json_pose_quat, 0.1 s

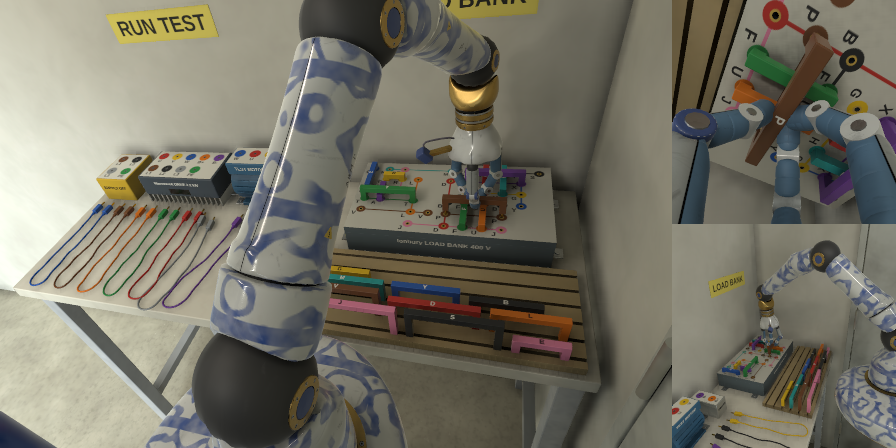R 559 -174 91, -8 -6 -99, 100 -6 -8, 4, tips 0 -16 145, 7 5 142, -2 5 145. Base. Camera -96 -185 645, 68 31 -67, 27 -95 -17
{"arm": {"position": [0.559, -0.174, 0.091], "rotation": [0.005, -0.727, -0.685, 0.051], "gripper": 0.004, "thumb": [0.000, -0.016, 0.145], "index": [0.007, 0.005, 0.142], "middle": [-0.002, 0.005, 0.145]}, "base": [0.000, 0.000, 0.000]}

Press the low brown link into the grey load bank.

{"arm": {"position": [0.559, -0.173, 0.086], "gripper": 0.047, "thumb": [0.000, 0.021, 0.117], "index": [-0.029, -0.016, 0.103], "middle": [0.033, -0.021, 0.098]}}
